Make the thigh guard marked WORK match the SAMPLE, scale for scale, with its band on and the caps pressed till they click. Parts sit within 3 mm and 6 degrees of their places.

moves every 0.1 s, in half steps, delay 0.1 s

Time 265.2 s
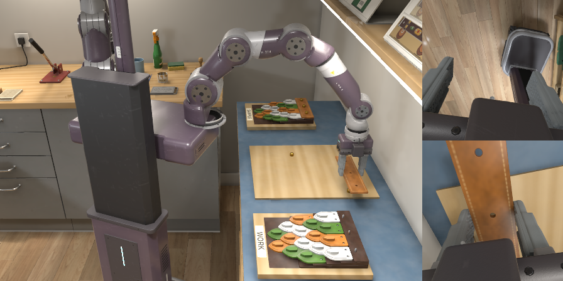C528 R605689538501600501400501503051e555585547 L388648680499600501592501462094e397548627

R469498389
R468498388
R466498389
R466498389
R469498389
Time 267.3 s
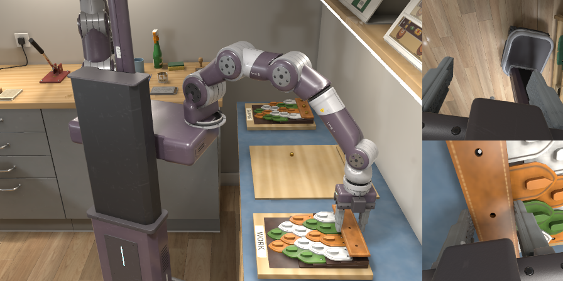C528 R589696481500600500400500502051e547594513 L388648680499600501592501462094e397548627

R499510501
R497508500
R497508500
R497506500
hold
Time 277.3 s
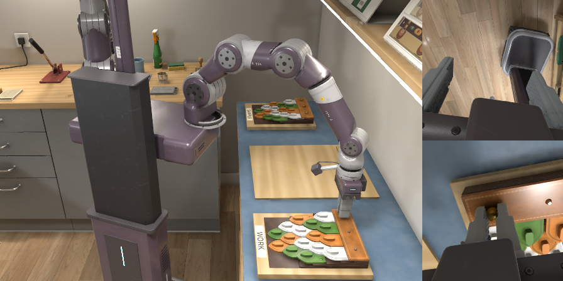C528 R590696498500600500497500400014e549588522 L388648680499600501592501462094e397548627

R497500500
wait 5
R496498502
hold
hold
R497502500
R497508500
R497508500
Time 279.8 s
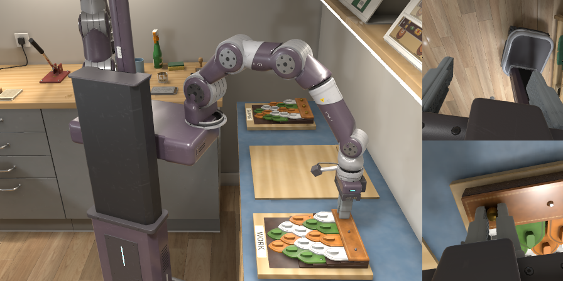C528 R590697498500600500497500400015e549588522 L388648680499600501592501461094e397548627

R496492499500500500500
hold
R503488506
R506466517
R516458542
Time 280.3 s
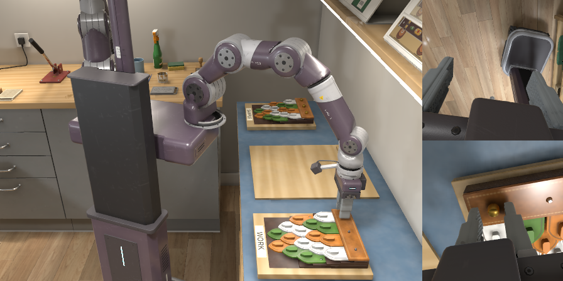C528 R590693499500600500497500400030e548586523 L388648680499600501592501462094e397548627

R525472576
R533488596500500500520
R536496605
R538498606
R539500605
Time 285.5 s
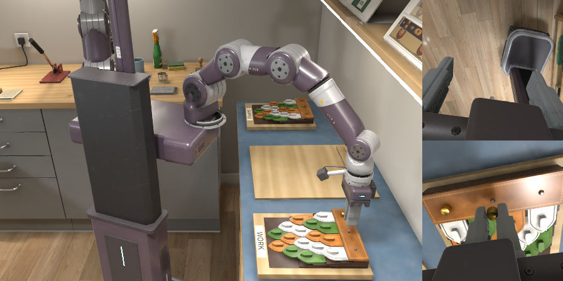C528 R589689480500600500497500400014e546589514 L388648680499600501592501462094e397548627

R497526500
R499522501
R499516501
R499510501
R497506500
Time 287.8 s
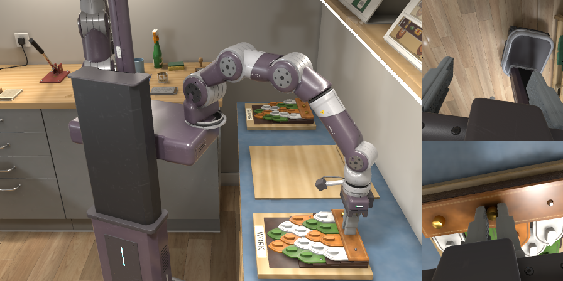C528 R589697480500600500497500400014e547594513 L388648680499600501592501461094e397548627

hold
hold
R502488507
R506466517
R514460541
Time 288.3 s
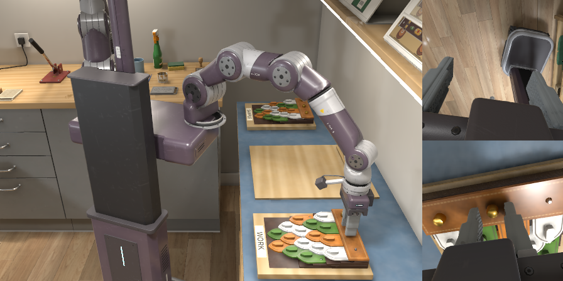C528 R589694481500600500497500400030e547591514 L388648680499600501592501462094e397548627

R525474573
R534488592500500500520
R539496599
R537498601
R539498599
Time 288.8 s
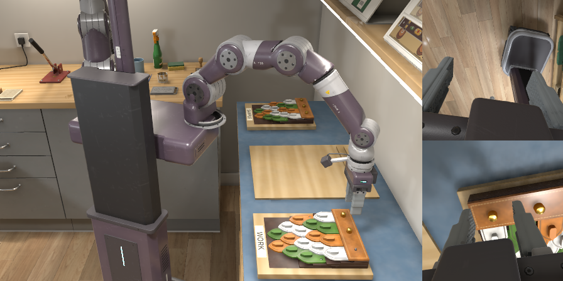C528 R596689500500600499497499400050e550587524 L388648680499600501592501462094e397548627

R539498599
R539500599
R537500598
R539498599
R539498599
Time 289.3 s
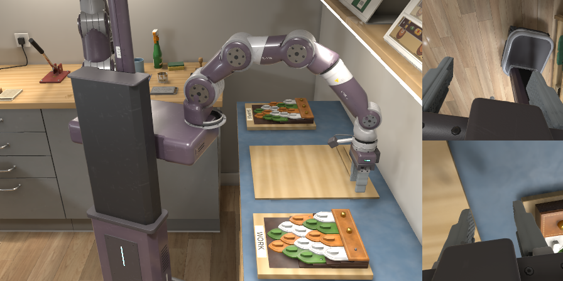C528 R608689529499600499497499400050e558587543 L388648680499600501592501461094e397548627

R539500599
R539506596
R534520592
R525534570
R512548534
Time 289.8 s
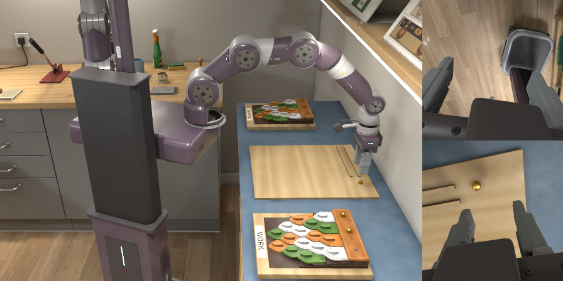C528 R618691553499600500497499400050e562593554 L388648680499600501592501461094e397548627

R503542508
R499522499
hold
hold
hold
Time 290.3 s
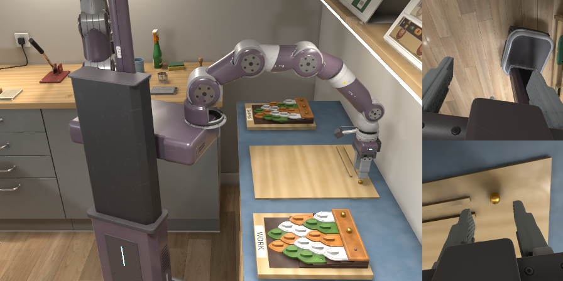C528 R620699557500600500497500400050e565600557 L388648680499600501592501462094e397548627

R501510496500500500482
R505526491
R504532493
R498530496
R497520497
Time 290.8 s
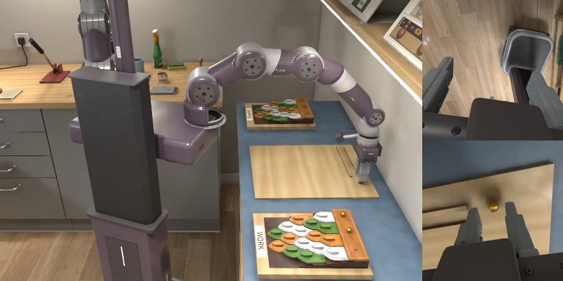C528 R621705556499600500497500400032e566606556 L388648680499600501592501462094e397548627

R497512500
R497504500
hold
hold
R499498499500500500468
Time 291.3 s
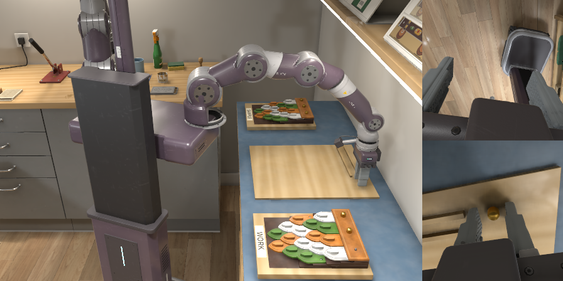C528 R620708556499600500497500400032e566607556 L388648680499600501592501462094e397548627

hold
hold
hold
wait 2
R496470499
R497438497
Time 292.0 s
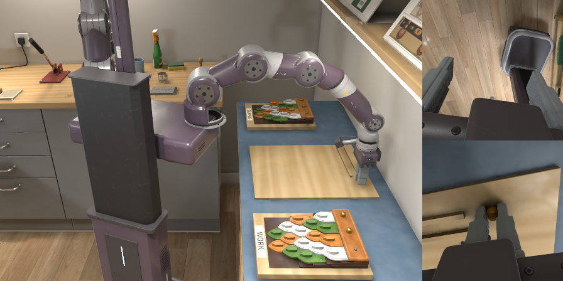C528 R620707556499600500497500400014e566606556 L388648680499600501592501462094e397548627

R496410493
R489402482
R480418451
R472446422
R464474404
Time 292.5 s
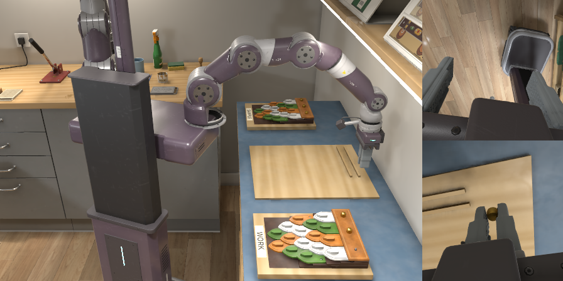C528 R618687549500600500497500400014e560589551 L388648680499600500592501461094e397548627

R462490397500500500500
R461498395
R461498395
R461496395
R461498395
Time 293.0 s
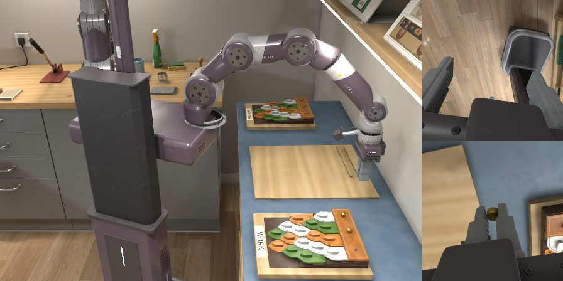C528 R610685525500600501497501400014e556586539 L388648680499600501592501462094e397548627

R461498395
R462498397
R462498397
R462498397
R462498397
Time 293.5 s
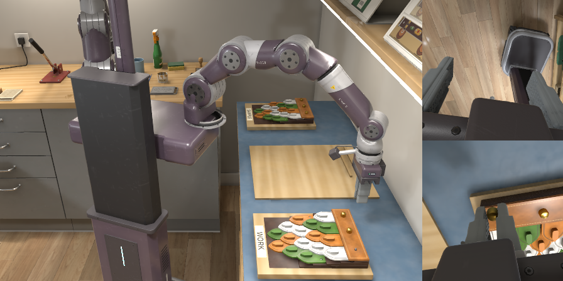C528 R600685497500600501497501400014e551587523 L388648680499600501592501462094e397548627

R462500397
R464500395
R464504401
R472514425
R483524454
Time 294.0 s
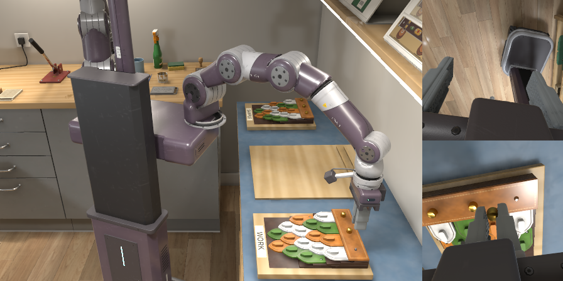C528 R590685469500600501497501400014e545594508 L388648680499600501592501462094e397548627

R492518479
hold
hold
hold
hold
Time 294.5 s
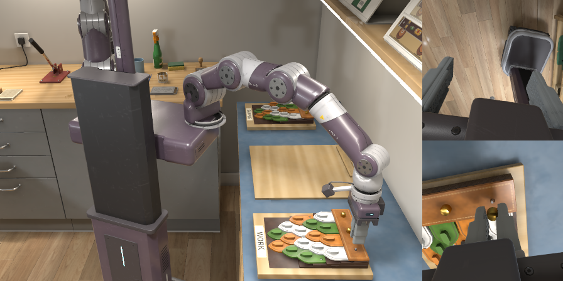C528 R588689463500600500497500400014e545598505 L388648680499600501592501462094e397548627

hold
hold
R500498503
hold
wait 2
R497510500
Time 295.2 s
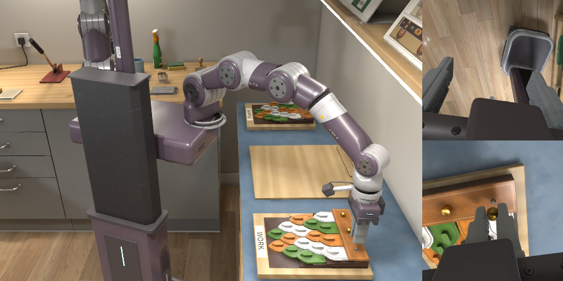C528 R588689463500600500497500400014e545598505 L388648680499600501592501461094e397548627

R497520500
R499524501
R499522501
R499516501
R499510501
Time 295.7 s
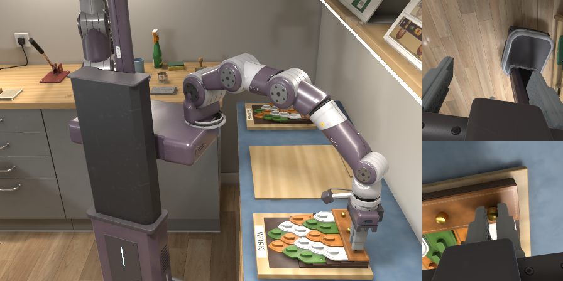C528 R588695463499600500497500400014e545602504 L388648680499600501592501462094e397548627

R499506501
R497504500
hold
R499500501
hold
R499498501
hold
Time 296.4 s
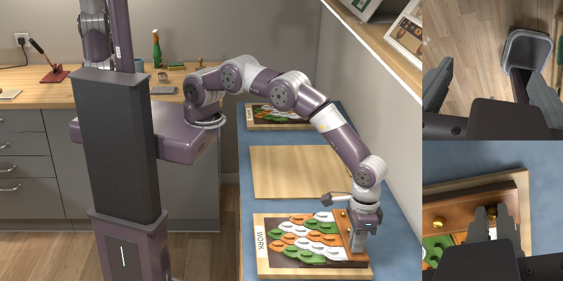C528 R588696463500600500497500400014e546603504 L388648680499600501592501462094e397548627

R499502501
R499506501
R499508501
R499510501
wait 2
R499504501
R499500501
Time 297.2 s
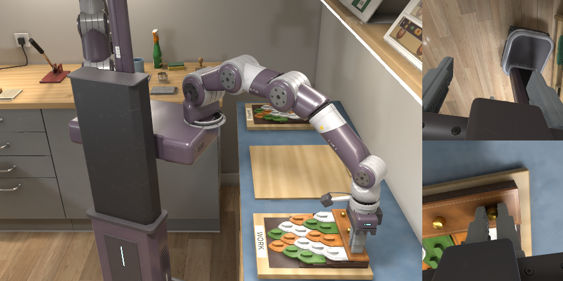C528 R588697463500600500497500400014e546604504 L388648680499600501592501462094e397548627

R499496501
R499494501
R499492501
hold
hold
R499492501501500499516
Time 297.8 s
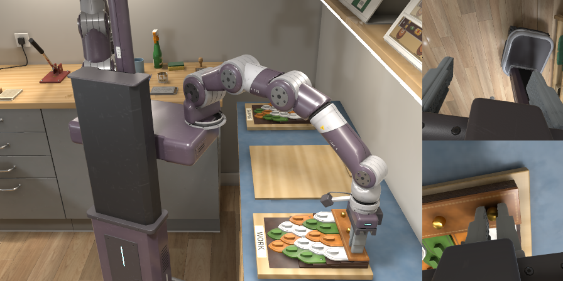C528 R588697463500600500497500400014e546603504 L388648680499600501592501461094e397548627

hold
hold
hold
R499486501
R500458500
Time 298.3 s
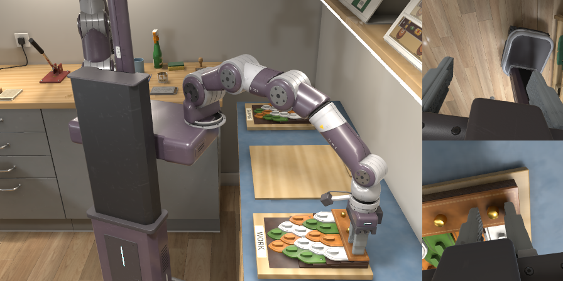C528 R588695463500600501497501400030e545602504 L388648680499600501592501462094e397548627

R485434508
R460424520
R435428532500500500540
R418444541501500501540
R408458546500500503540
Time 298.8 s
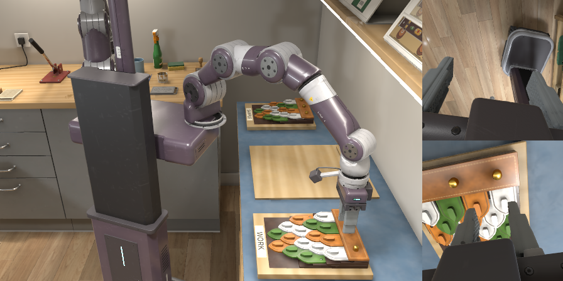C528 R577678468501600500497500400068e536581509 L388648680499600501592501462094e397548627

R405464546500500503526
R407464547
R407464547
R405466549
R404466547
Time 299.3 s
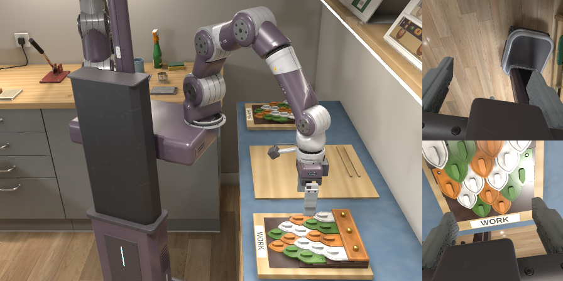C528 R555669479501600499497499400094e524566517 L388648680499600501592501462094e397548627

R415468541
R433474533
R457484523
R479494511
R494500503
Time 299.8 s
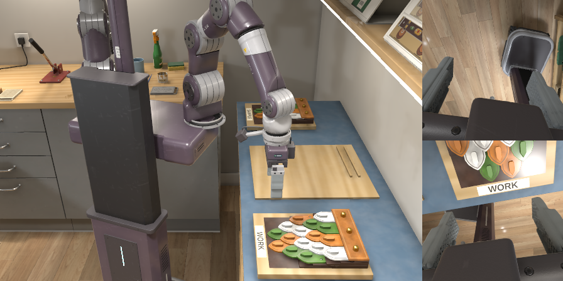C528 R537663488500600499497499400094e510556527 L388648680499600501592501461094e397548627

hold
hold
hold
hold
hold
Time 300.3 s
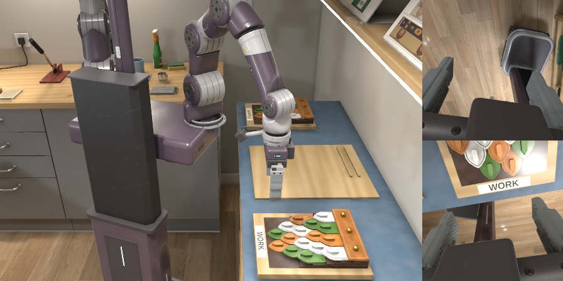C528 R537663488500600500497500400094e510556527 L388648680499600501592501462094e397548627

hold
hold
hold
hold
hold
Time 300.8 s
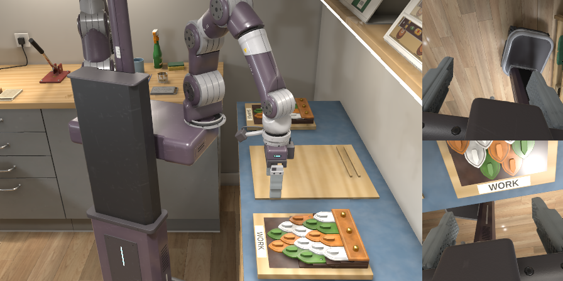C528 R537663488500600500497500400094e510556527 L388648680499600501592501462094e397548627

done
